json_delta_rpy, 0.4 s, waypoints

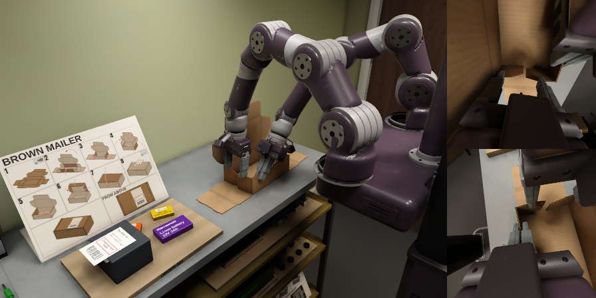R 406 72 56, -1 59 -81, 100 0 -1, 7. L 474 123 78, 2 0 -100, -100 7 -2, 69. Base. Camera -253 846 682, 66 -60 -46, -69 -73 -3

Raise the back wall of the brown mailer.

{"right": {"position": {"x": 7.3, "y": -6.9, "z": 30.0}, "rotation": {"roll": 0.9, "pitch": -0.4, "yaw": -0.6}, "grip": 0.25}, "left": {"position": {"x": -2.8, "y": -0.1, "z": -10.0}, "rotation": {"roll": 0.2, "pitch": 1.8, "yaw": 0.2}, "grip": 0.76}, "base": {"forward": 0.2, "left": 0.0, "turn_left": 0.0}}
